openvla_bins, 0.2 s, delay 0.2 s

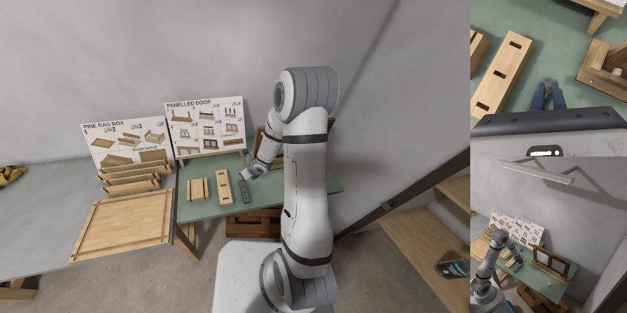R 50 97 846, -30 32 90, 76 -50 43, 13. Base. Camera 766, 0 -68 -73

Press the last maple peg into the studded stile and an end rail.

162 109 122 155 124 137 1 128 128 128
